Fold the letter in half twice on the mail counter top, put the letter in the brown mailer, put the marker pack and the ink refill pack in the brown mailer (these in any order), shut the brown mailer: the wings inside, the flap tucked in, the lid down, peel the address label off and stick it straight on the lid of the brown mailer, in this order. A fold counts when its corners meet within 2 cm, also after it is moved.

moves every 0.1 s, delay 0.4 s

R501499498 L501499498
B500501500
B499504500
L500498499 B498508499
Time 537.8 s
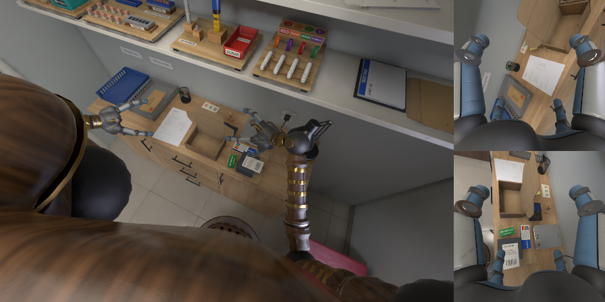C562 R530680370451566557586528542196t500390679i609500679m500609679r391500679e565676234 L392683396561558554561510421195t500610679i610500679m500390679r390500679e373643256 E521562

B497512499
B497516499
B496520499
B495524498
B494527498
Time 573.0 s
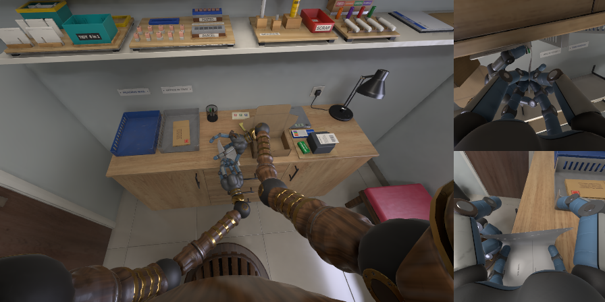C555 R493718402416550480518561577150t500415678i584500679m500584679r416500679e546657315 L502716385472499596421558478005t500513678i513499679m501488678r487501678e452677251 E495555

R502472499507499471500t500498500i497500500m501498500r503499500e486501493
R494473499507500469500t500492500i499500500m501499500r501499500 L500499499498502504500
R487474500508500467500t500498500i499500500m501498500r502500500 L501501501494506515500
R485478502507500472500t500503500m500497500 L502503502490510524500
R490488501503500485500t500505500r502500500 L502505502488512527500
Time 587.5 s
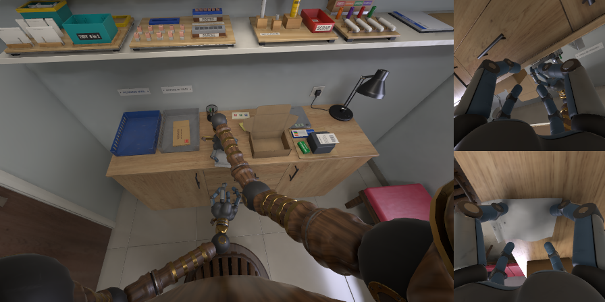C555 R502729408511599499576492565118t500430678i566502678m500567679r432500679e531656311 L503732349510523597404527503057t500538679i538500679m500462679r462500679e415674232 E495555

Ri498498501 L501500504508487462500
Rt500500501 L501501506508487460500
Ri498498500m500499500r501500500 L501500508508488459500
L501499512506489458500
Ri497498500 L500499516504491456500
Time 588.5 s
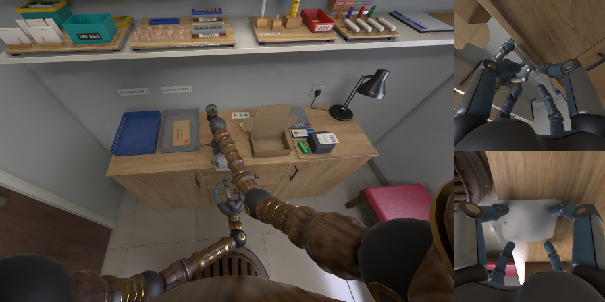C555 R501729402511599501565492576114t500432679i564501679m500566679r433500679e533660305 L502732358480504598517599499057t500538679i538500679m500462679r462500679e439677242 E495555

L500499502
hold
Rm500499500r501500500
hold
hold
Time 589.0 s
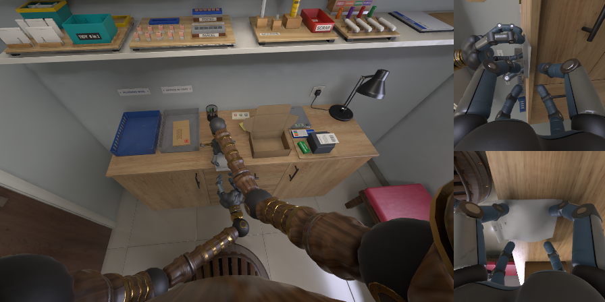C555 R501729402511599501565492576114t500432679i564501679m500566679r434500679e533660305 L502732366475513596571570508057t500538679i538500679m500462679r462500679e442678244 E495555

R501503497 L500500514t500496500i495500500m500503500r504500500
R502503495 L499500529t500490500i490500500m500509500r510500500
R502503495 L499500535t500487499i487500499m500512500r513500499
L498500532t500487499i486500499m500512500r513500499
L500500519t500488500i487500500m500513500r513500500
L500500506t500489500i488500500m500513500r512500500
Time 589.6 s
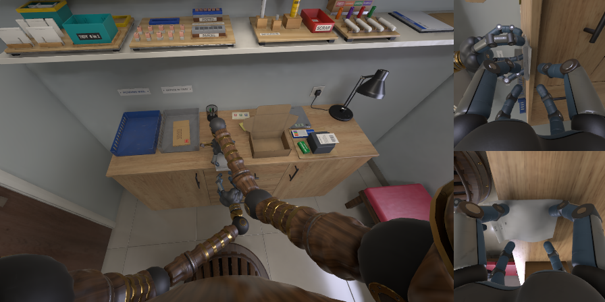C555 R501729402511599501565492576113t500433679i564501679m500565679r435500679e533660305 L502732370476513596571570508053t500536679i536500679m500463679r464500679e444677245 E495555

R501503496 L500501500t500495500i497500499m500507499r506500499
Lt500496498i493500497m500506497r506500497
Ri497498500r501500500 L500500500t500497498i494500497m500505497r505500497
Rm500499500 L500500500
L500500500r503500499
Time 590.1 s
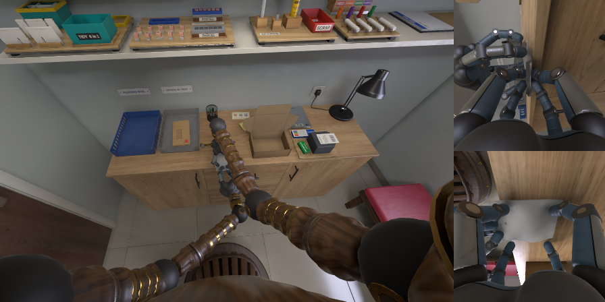C555 R501729401511599501565492576112t500433678i564502679m500565679r435500679e533661304 L502733381476513596571570508015t500516679i517500680m500481680r482500679e450677250 E495555

L500501500
hold
L500500500
R502500497 L500500501
R502495497 L500501501
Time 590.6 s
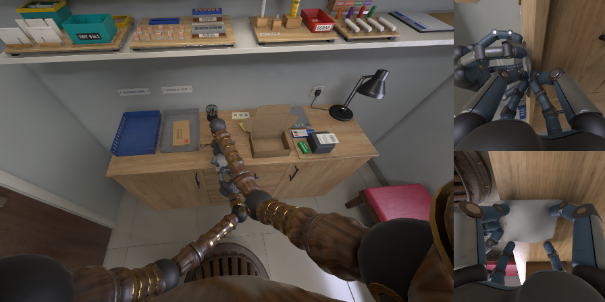C555 R501729401511599501565492576112t500433678i564502679m500564679r435500679e533661304 L502733382476514596571570508009t500514678i513500677m500486677r487500677e450677251 E495555

R501481498e495498501
R502467498500499499500t500501500
R510463495503497501500t500496500i508500500m500506500r494500500
R522467491506494502500t500494500i510500500m500508500r493500500
R536474487510491503500t500495500i509500500
